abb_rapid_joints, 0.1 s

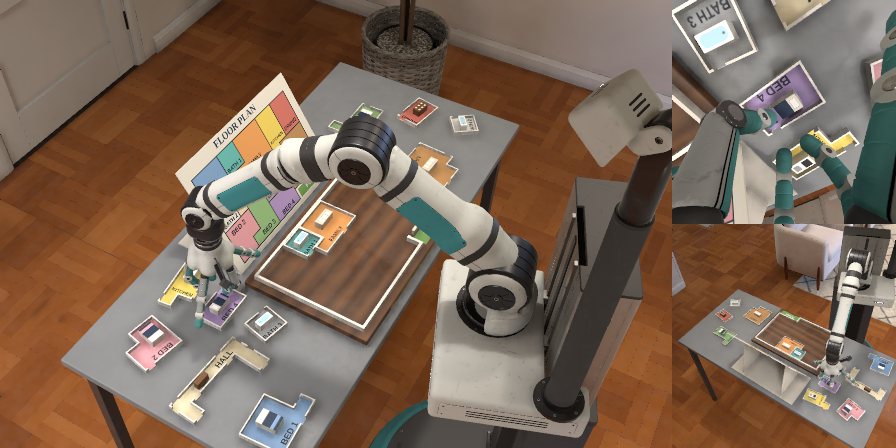R joints 8 44 88 0 48 12, 657 -79 85, 0 0 -100, 94 -34 0, 35, tips 0 -26 147, 113 -37 129, 15 21 146, -15 21 146, -111 -36 131. Torso joints 684. Base. Camera 214 949 1505, 11 -66 -75, -99 -17 0
MoveAbsJ [7.6,43.9,88.1,0.1,47.8,12.2], vmax, fine, tool0;
g_MoveTo 35.0;
Set_thumb [0.0,-25.5,146.6];
Set_index [112.9,-36.8,128.8];
Set_middle [15.3,20.7,146.3];
Set_ring [-14.7,20.5,146.1];
Set_little [-111.5,-36.1,130.5];
Set_torso [684.4];
Set_base [0.0,0.0,0.0];

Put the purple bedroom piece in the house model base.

MoveAbsJ [7.6,44.4,88.0,0.1,47.3,12.3], vmax, fine, tool0;
g_MoveTo 35.2;
Set_thumb [0.0,-25.7,145.9];
Set_index [112.9,-36.9,128.7];
Set_middle [15.7,21.1,146.4];
Set_ring [-14.7,21.2,146.1];
Set_little [-113.3,-36.6,128.6];
Set_base [0.0,-0.1,0.0];
